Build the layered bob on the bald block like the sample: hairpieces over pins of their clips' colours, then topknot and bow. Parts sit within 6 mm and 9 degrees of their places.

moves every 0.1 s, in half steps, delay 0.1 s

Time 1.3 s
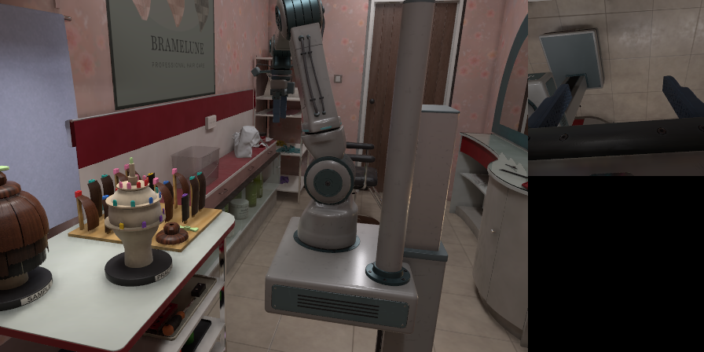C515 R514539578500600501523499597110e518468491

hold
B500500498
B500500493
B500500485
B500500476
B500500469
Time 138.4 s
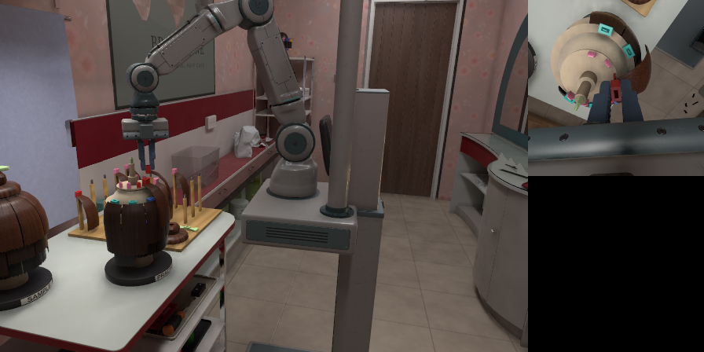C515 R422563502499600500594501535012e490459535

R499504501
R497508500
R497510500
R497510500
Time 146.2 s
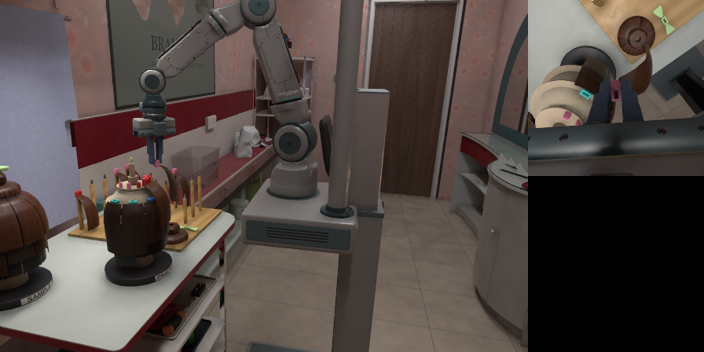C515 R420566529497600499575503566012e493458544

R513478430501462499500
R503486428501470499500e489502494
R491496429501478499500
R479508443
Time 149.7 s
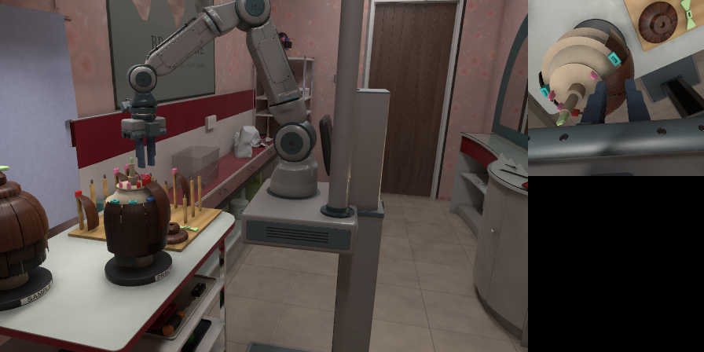C515 R418564516499600499562501578022e489460542

R496526609499538501500
R494528610499538501500
R495530612499538501500
R494528613499538501500
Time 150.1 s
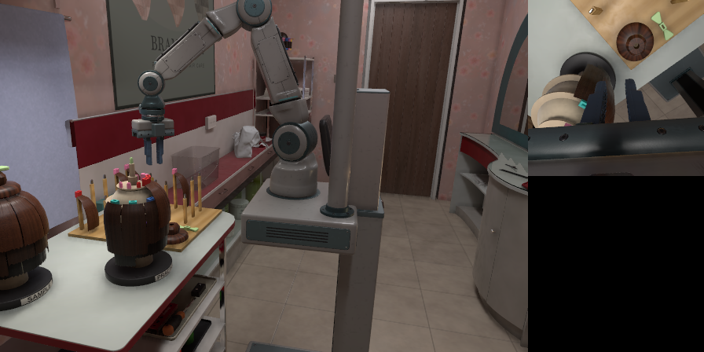C515 R418569538497600498581503559022e491459547

R494528610499538501500e486512541
R494528610500538503500
R494530610501538501500
R494528610501538501500
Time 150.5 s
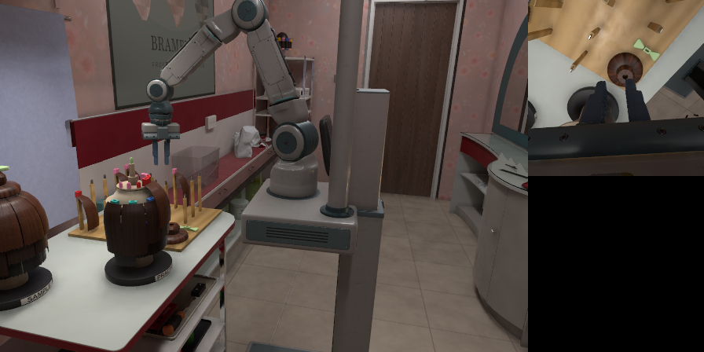C515 R417575564495600498595505532022e487462556

R494528610500538503500
R494528613500538503500
R494528613500538503500
R494528610500538503500
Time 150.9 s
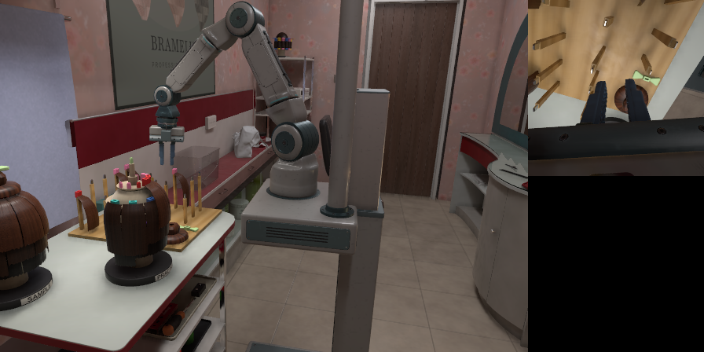C515 R417581584494600499599506509022e484466563

R494528610500538503500e480530552
R496528606501536501500e480532552
R496522586501528501500
R497516561501520501500
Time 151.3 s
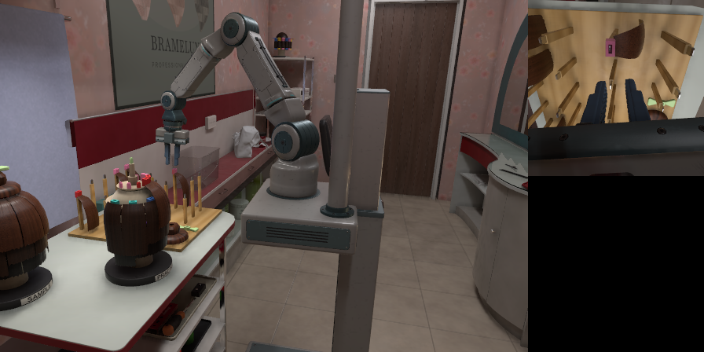C515 R416586607493600501598507482022e480472573

R499506531
R500502511501504501500
hold
hold
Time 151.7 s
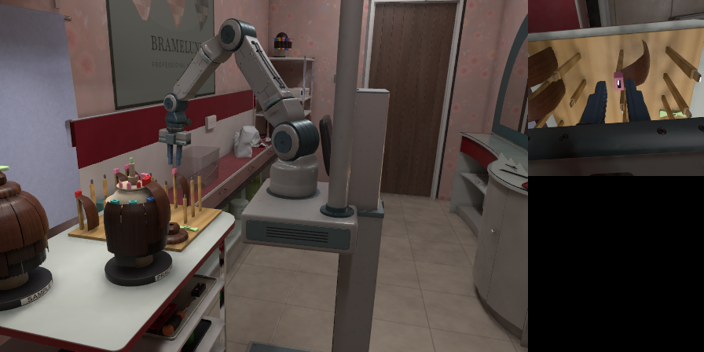C515 R416588615492600502596508473022e478475577

hold
hold
R501518499
R503534497501498501500
R501536499
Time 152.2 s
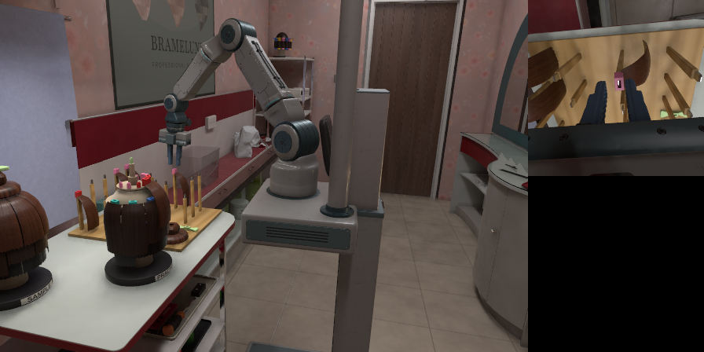C515 R416589615492600502596509473022e478475577

R500522500
R500510500
hold
hold
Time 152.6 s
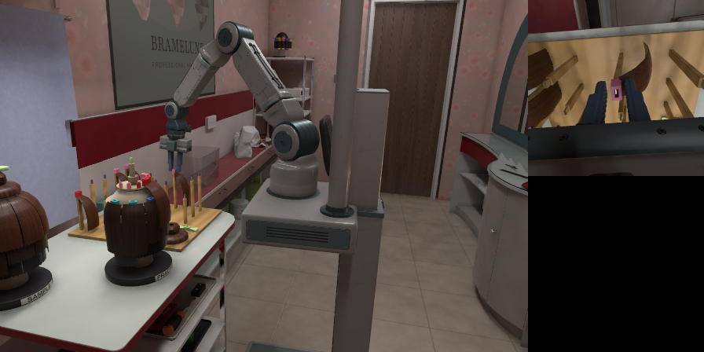C515 R416595615491600503596509474022e476477578

R500500500500500500485
hold
hold
R500500500
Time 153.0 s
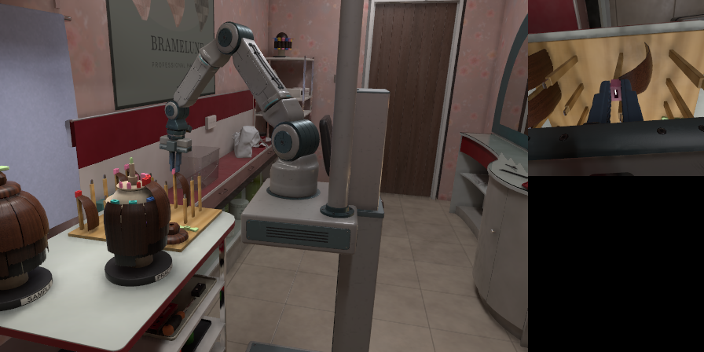C515 R416595615491600503596509474012e476477578

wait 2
R503480500
R504458496500498500500
R506436480500490500500
R505430462500480500500
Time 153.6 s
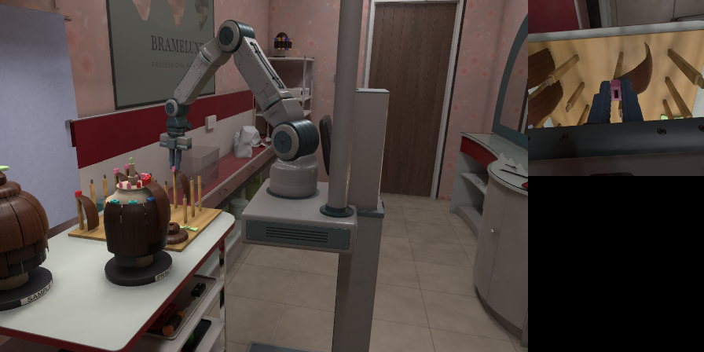C515 R417589614491600503596509475012e479473576

R502438443500470497500
R498452433500462497500
R496460429500460497500
R498460428499460499500
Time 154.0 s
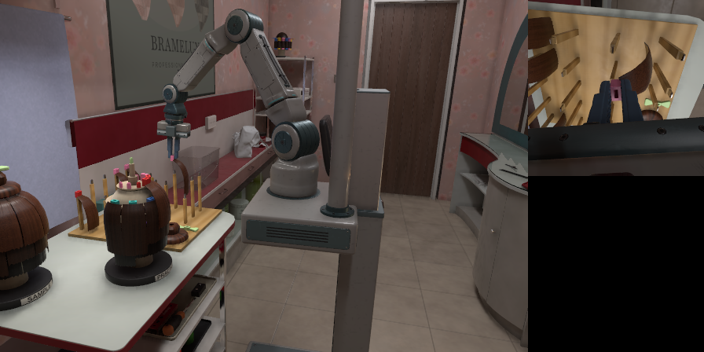C515 R417578603492600501600508497012e485467568

R496458426499460499500
R496460426500460497500
R498466428500460497500
R498472428500460497500
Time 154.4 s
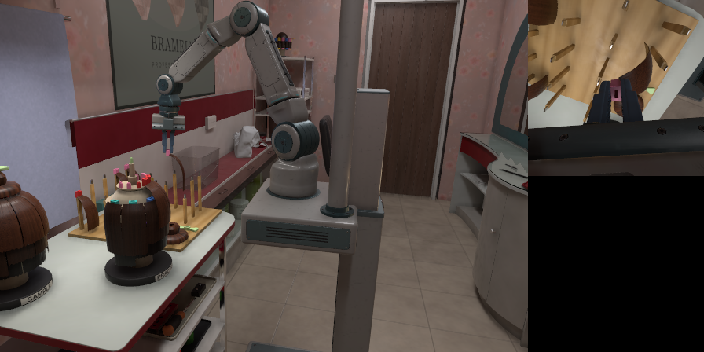C515 R416570588493600499597507525012e489463561

R499482429500460497500
R498490428500460497500
R496494429501460499500e506496489
R496492429501460499500
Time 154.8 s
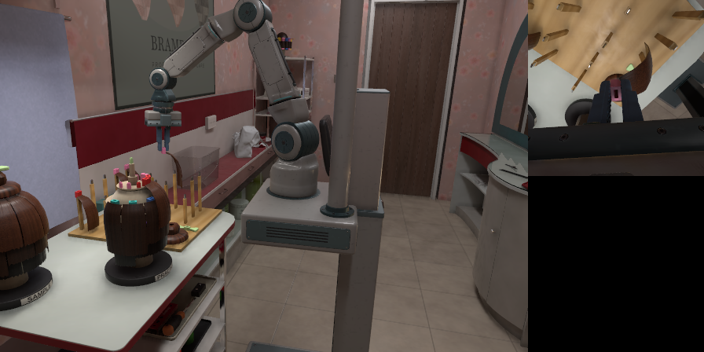C515 R415566575495600498587505548012e491461558

R499492429499460499500
R498492428499460499500
R496492429501460499500
R496492429501460499500
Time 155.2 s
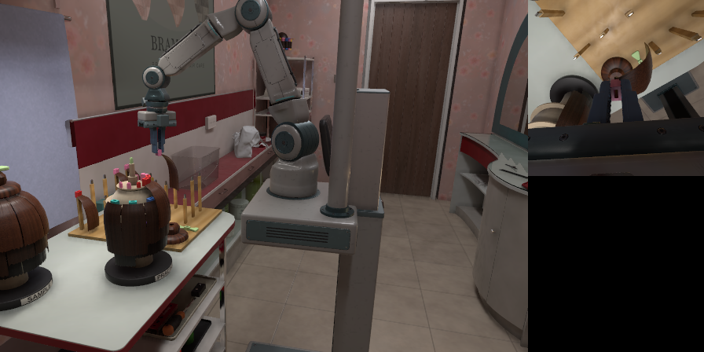C515 R414565558497600497568504574012e491461554

R498492428501460499500
R498492431501460499500
R496492429501460499500
R496492429500460500500
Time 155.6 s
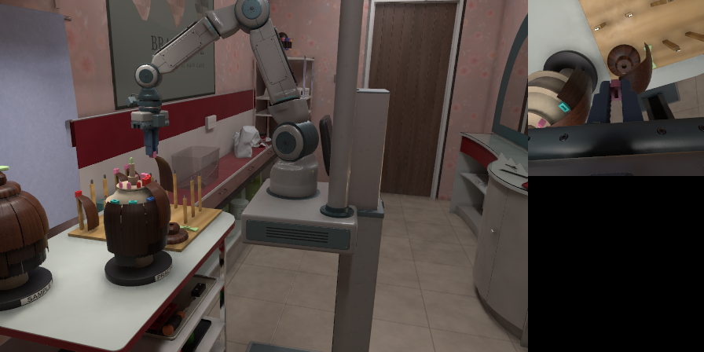C515 R413563544499600498544502590012e490461551

R498492428500460500500
R498492428501460501500
R498492428503460500500
R496494426503462500500
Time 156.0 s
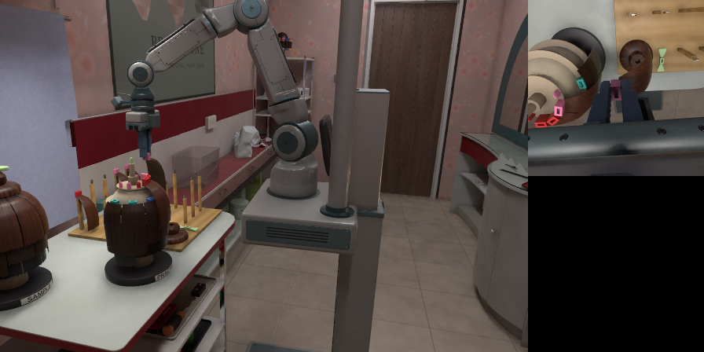C515 R412562531499600499520502598012e488461549

R499500424500468500500
R501508425500476500500
R500512436
R501512452500496500500e479510492
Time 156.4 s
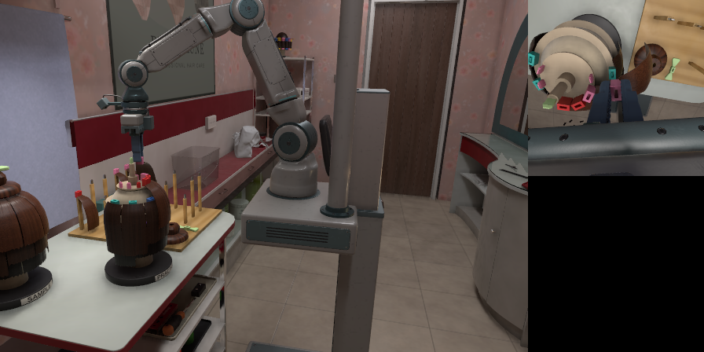C515 R412562514499600500496500600012e483463545

R502508473e489506500
hold
hold
hold
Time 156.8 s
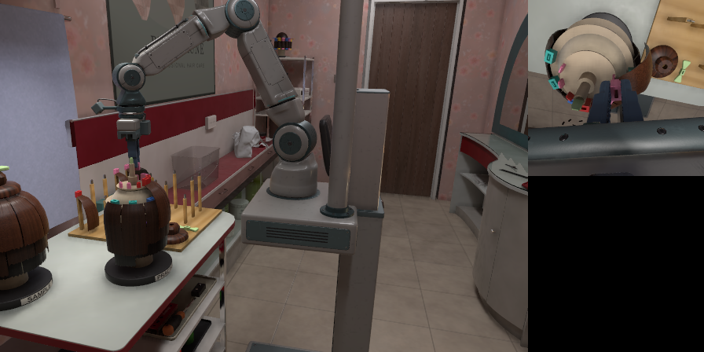C515 R412563509499600500496500600012e481463545

R501504499
R503508497
R502512496
R500512497
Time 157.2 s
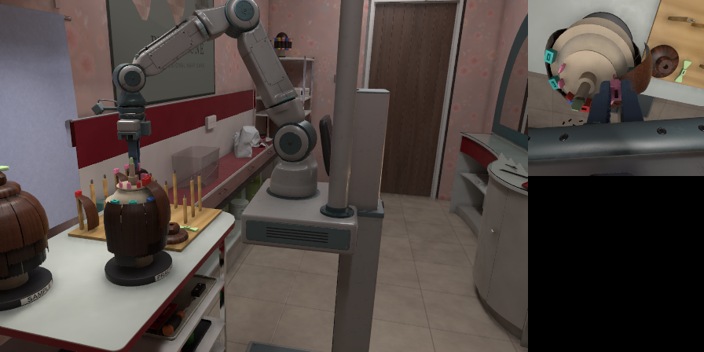C515 R412564508499600500496500600012e481464545

R500512500
R500514500
R500514500
R500516500
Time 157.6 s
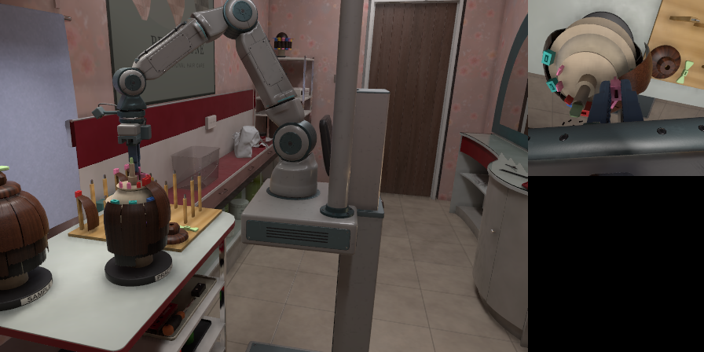C515 R412567508499600499496500600012e479464545

R501516501
R501516501
R501510501
hold
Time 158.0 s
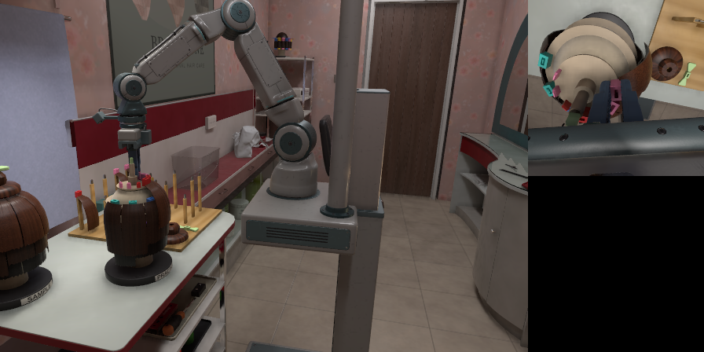C515 R412570508499600499496501600012e478465545

hold
hold
R500500500500500500510
R500500500500500500505
hold
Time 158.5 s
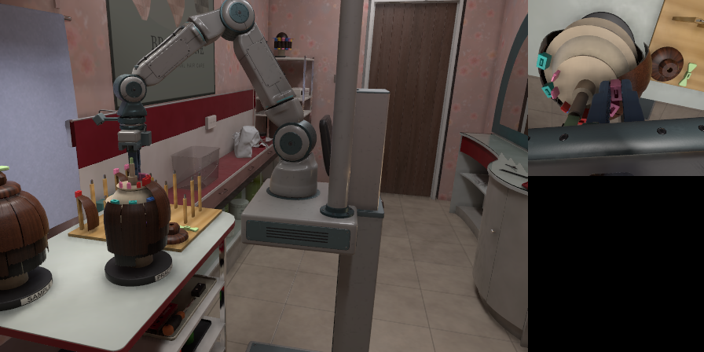C515 R412571508499600499496501600021e478465545

hold
hold
hold
R501480504
R500456508500500500505
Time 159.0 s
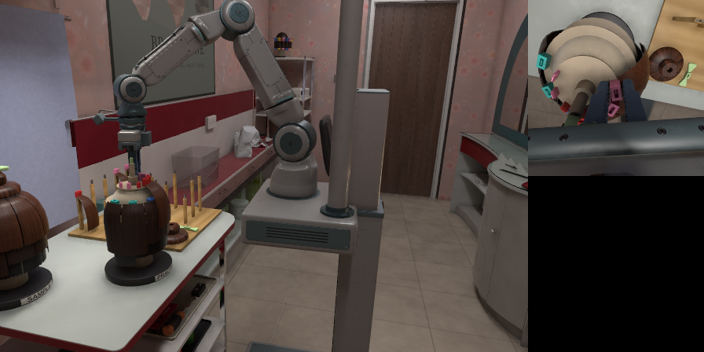C515 R412570508499600499496501600017e478465545

R500426511
R498412513500498500500
R488424528501490499500
R475452546503480500500
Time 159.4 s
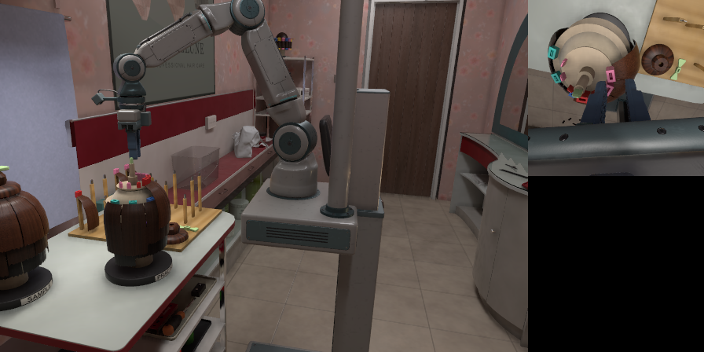C515 R412555510499600499494501600022e485462545

R460496565503470500500
R453532575503464500500
R447552578503462500500
R444554575501462501500e449536551
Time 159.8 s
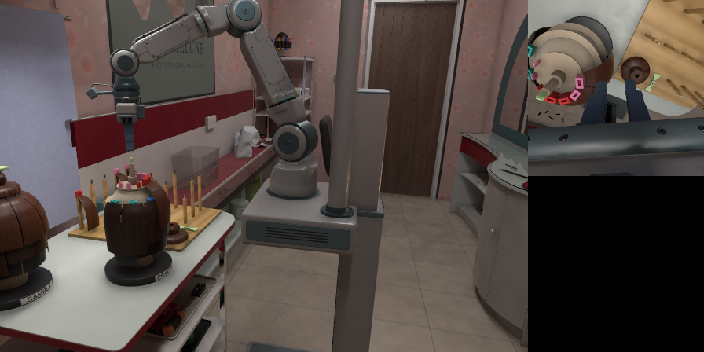C515 R404556524499600501473499596022e483463549

R443552571501462501500
R442550566501460501500
R437552562504460502500
R433552558503462503500
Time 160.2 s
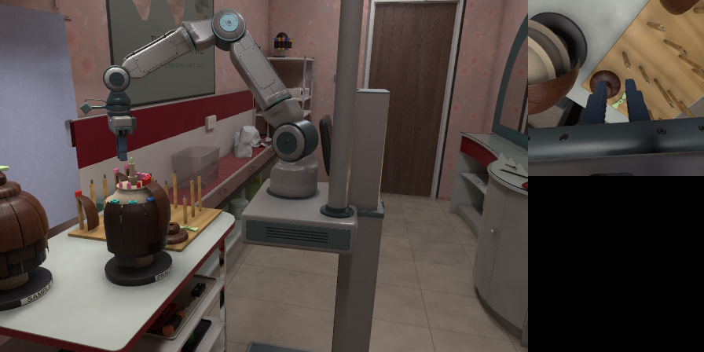C515 R392567538498600502448498585022e472471559

R429552553503462503500
R425550549503462503500
R421550542503462503500
R418550536501462504500
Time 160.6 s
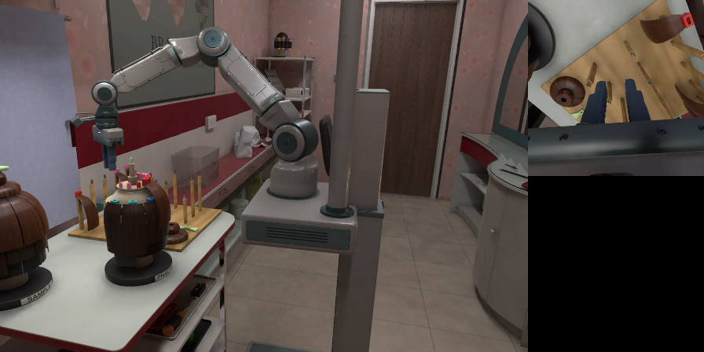C515 R378577549497600503427495568022e460483566

R416550533501462504500
R413548530501460504500
R410548524503460503500
R412546523503464503500
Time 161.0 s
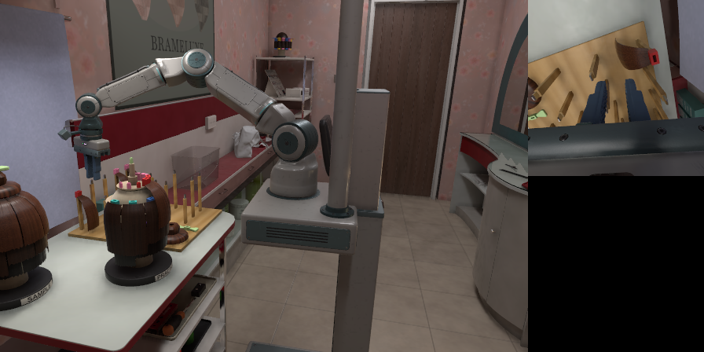C515 R359589557494600503409493542022e445504569

R429536518501472504500
R450524511500480503500
R474510505500488503500
hold
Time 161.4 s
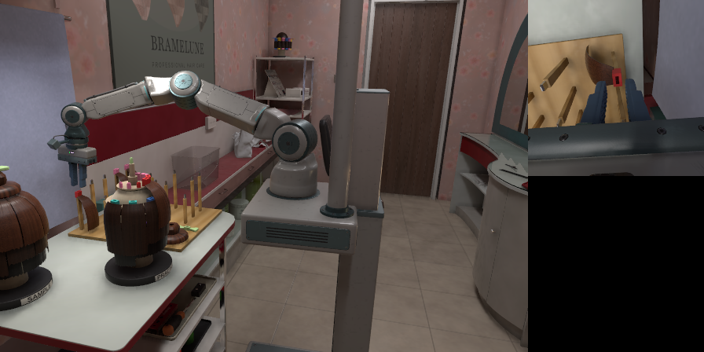C515 R348594560492600502404492527022e439516567

hold
R500496500
hold
R499502499
R499518496
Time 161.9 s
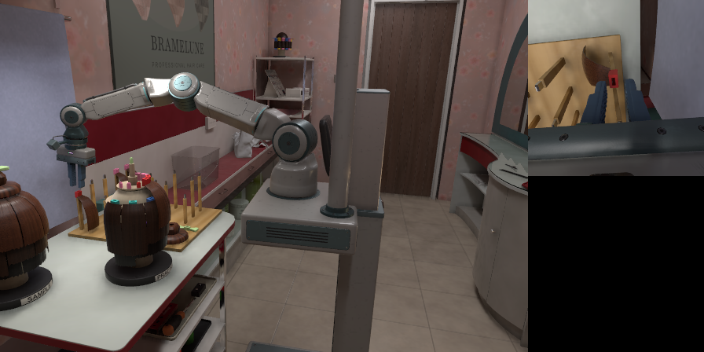C515 R347594560492600502404491526022e438517566

R500534494e494520505
R502536496
R500524500
R500510500
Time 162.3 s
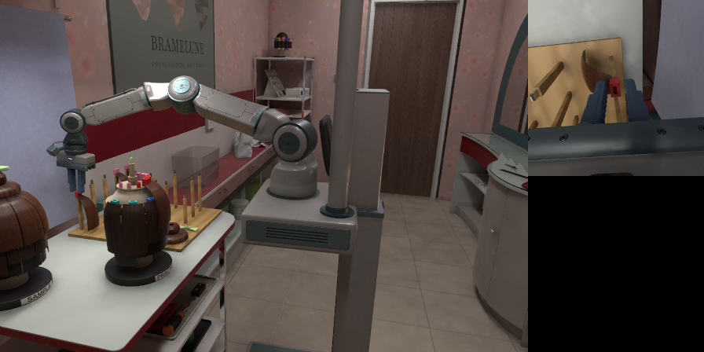C515 R347600559492600502404492527022e437521567

hold
hold
R500498500500500500485
hold
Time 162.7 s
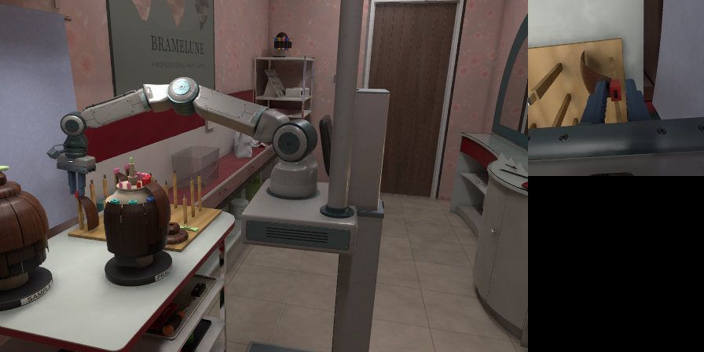C515 R347601559492600502404491527022e437521567

hold
R500500500
hold
hold
R503480500
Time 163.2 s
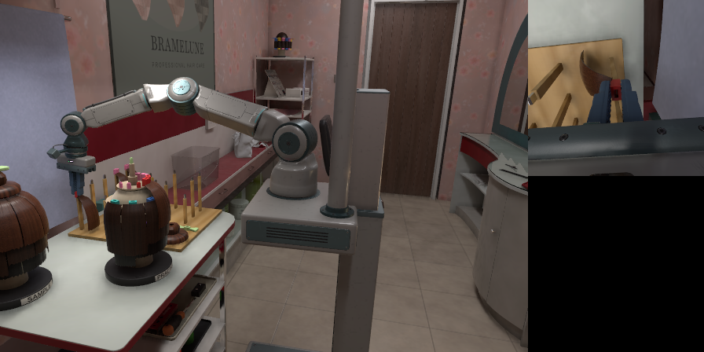C515 R347601559492600502404491527012e437521567

R504456496
R513428479500506500500
R524416458499512499500
R531412437500516497500
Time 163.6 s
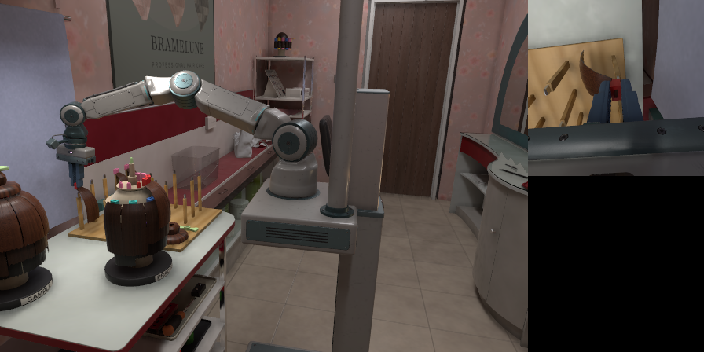C515 R349591557491600502405491529012e439516567

R535420423500520497500
R538424418500522497500
R539426419499524499500
R540424420499522499500
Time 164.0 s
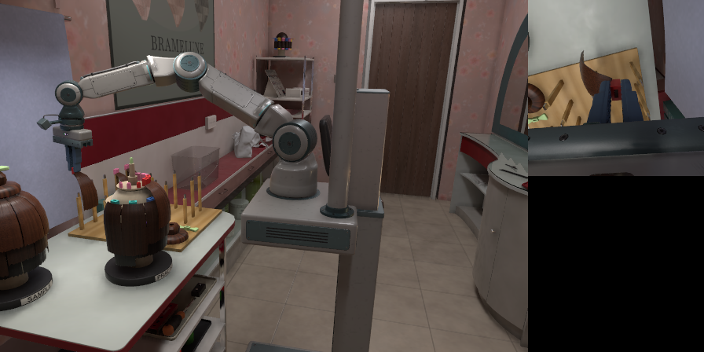C515 R356574541493600503410492542012e443502560

R542424422497522497500e525452468
R546422423499522496500e526454470
R549422426500524497500e531454468
R553422428499524499500
